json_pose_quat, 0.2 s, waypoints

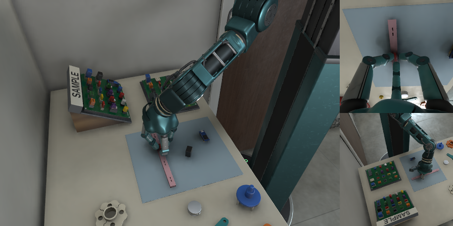R 332 190 786, 0 0 -100, -98 20 0, 15, tips 0 -16 153, 14 8 152, -14 8 153. Base. Camera 274 686 1370, 5 -74 -67, -100 -6 0
{"arm": {"position": [0.332, 0.190, 0.786], "rotation": [0.000, 0.633, -0.774, 0.000], "gripper": 0.015, "thumb": [0.000, -0.016, 0.153], "index": [0.014, 0.008, 0.152], "middle": [-0.014, 0.008, 0.153]}, "base": [0.000, 0.000, 0.000]}

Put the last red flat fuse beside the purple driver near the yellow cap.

{"arm": {"rotation": [0.000, 0.634, -0.774, 0.000], "gripper": 0.005, "thumb": [0.000, -0.010, 0.153], "index": [0.010, 0.006, 0.152], "middle": [-0.009, 0.005, 0.153]}}
